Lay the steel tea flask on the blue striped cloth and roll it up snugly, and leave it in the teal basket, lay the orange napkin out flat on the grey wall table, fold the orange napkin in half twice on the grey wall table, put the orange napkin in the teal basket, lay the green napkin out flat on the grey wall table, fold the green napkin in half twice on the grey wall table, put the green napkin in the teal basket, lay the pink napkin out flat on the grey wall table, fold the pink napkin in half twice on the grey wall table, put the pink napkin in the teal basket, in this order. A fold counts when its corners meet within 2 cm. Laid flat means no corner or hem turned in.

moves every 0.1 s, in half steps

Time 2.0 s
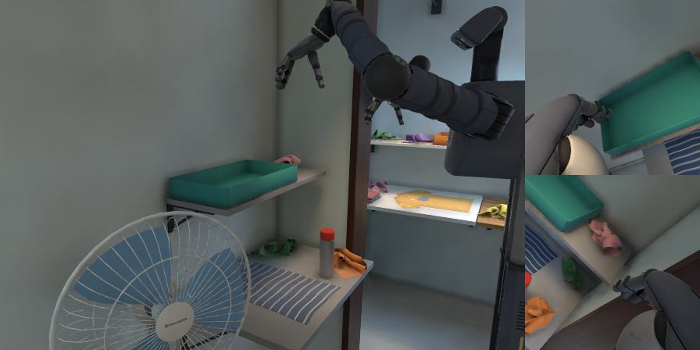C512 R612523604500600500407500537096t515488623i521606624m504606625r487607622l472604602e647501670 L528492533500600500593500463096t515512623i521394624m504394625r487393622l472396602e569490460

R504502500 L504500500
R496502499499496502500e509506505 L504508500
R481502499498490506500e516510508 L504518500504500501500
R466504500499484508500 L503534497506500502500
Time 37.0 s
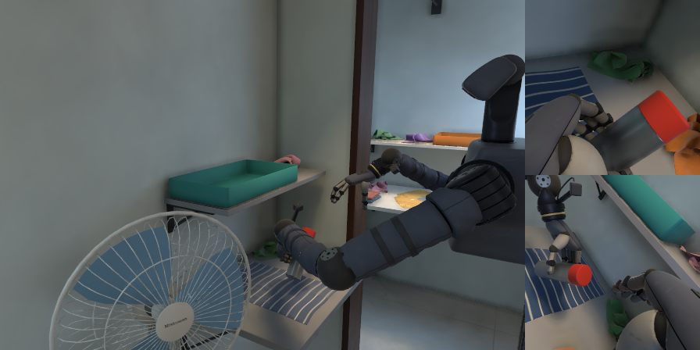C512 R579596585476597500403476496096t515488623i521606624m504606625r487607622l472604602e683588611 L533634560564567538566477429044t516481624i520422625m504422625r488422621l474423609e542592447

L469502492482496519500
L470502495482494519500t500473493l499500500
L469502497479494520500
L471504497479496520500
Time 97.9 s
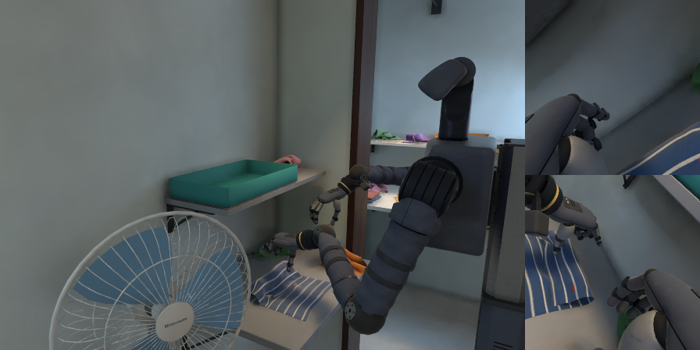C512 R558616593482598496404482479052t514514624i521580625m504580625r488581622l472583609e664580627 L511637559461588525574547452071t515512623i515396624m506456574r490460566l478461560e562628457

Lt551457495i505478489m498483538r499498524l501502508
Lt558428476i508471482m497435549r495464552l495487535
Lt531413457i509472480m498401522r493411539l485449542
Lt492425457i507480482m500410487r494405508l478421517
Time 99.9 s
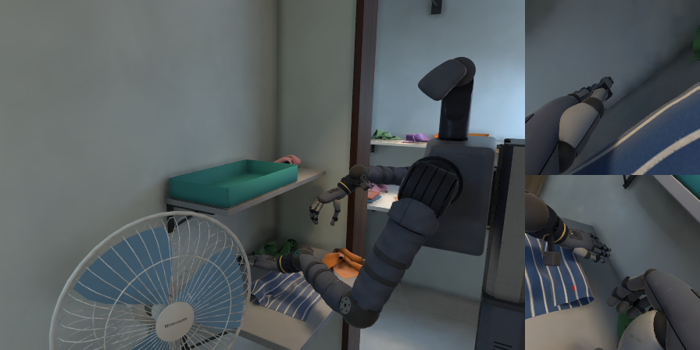C512 R558616593482598496404482479052t514514624i521580625m504580625r488581622l472583609e664580627 L496660563461589525574547452029t555396574i526359601m505346602r483358601l460378586e560626462

L500512500
hold
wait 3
L501502498
L501504498
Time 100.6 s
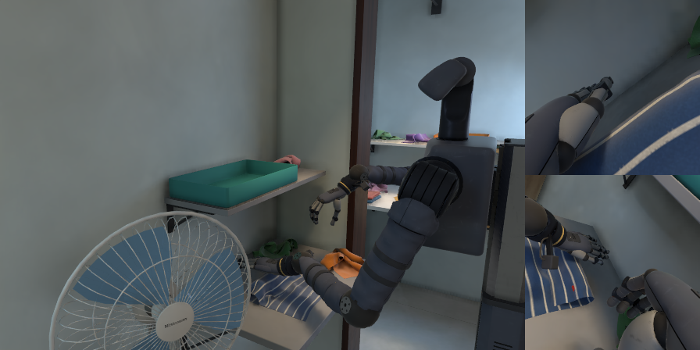C512 R558616593482598496404482479052t514514624i521580625m504580625r488581622l472583609e664580627 L496662563461588526574547452029t555396574i526359601m505346602r483358601l460378586e560627462

L500506500
L500506500
L500504500
L500504500
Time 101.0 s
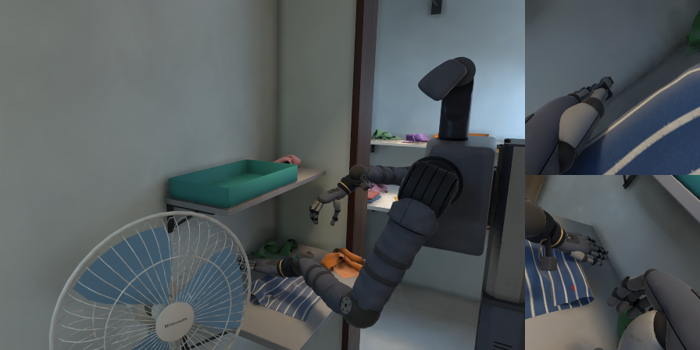C512 R558616593482598496404482479052t514514624i521580625m504580625r488581622l472583609e664580627 L496663563461588525574547452029t555396574i526359601m505346602r483358601l460378586e560627462

L500504500
L500506500
L500506500
L500506500
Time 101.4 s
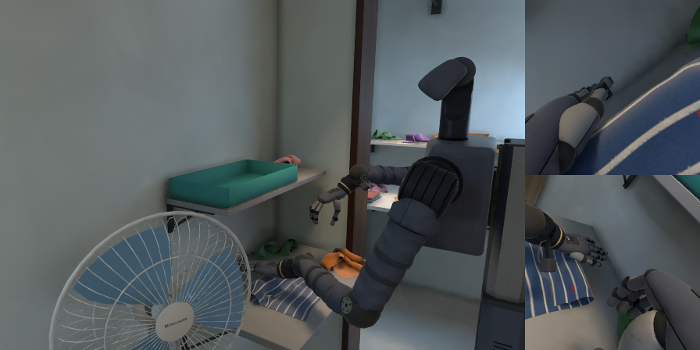C512 R558616593482598496404482479052t514514624i521580625m504580625r488581622l472583609e664580627 L496664563461588525574547452029t555396574i526359601m505346602r483358601l460378586e561627462

L500504500
L500504500
L500504500
hold
hold
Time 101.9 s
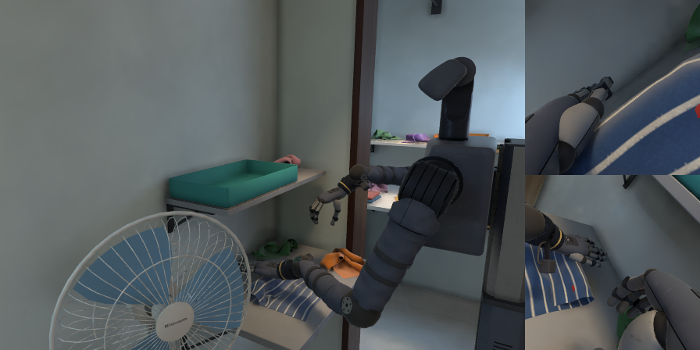C512 R558616593482598496404482479052t514514624i521580625m504580625r488581622l472583609e664580627 L496665563461588526574547452029t555396574i526359600m505346602r483358601l460378586e561627463

Lt500499501
L500504500
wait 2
L501506498
L504506495
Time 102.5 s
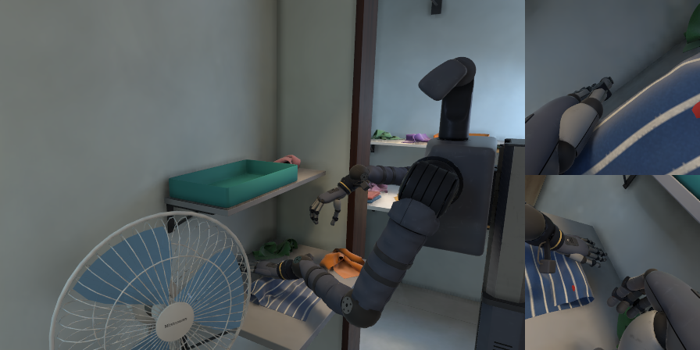C512 R558616593482598496404482479052t514514624i521580625m504580625r488581622l472583609e664580627 L496665563461588526574547452028t555396574i526359600m505346602r483358601l460378586e561627463

L510506491
L513506490
L513508490
L510508491t501500500
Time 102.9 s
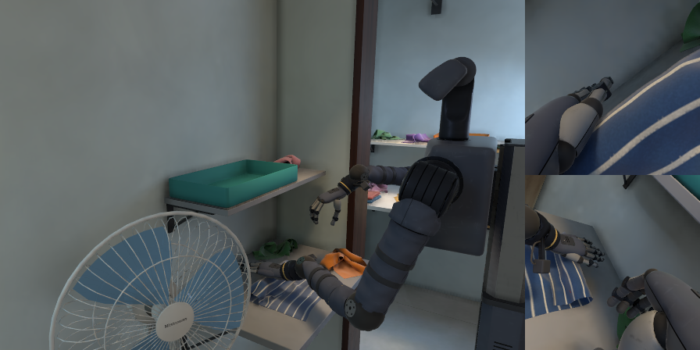C512 R558616593482598496404482479052t514514624i521580625m504580625r488581622l472583609e664580627 L499665561461589526574547452028t555396574i526359600m505346602r483358601l460378586e562628461

L510508491r500501500
L510508491r500497496
L511508489t499500500
L511508489
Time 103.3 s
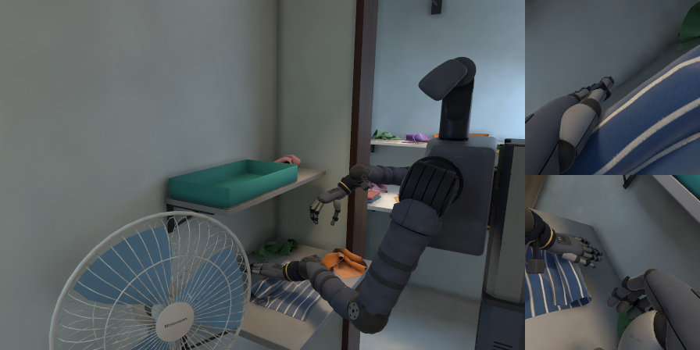C512 R558616593482598496404482479052t514514624i521580625m504580625r488581622l472583609e664580627 L501665560461589526574547452028t555396574i526359600m505346602r483358602l460378586e564628459

L509508488
L511508489
L511508489
L510508491
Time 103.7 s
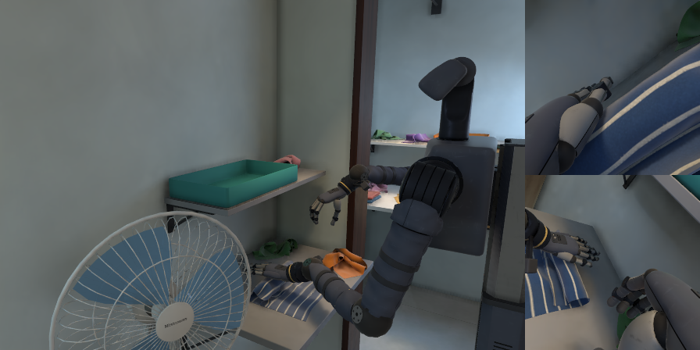C512 R558616593482598496404482479052t514514624i521580625m504580625r488581622l472583609e664580627 L504665558461588526574547452028t555396574i526359600m505346602r483358601l460378586e566629457

L510508491t499500500
L511508489t498500500
L511508489
L510508491t498499500
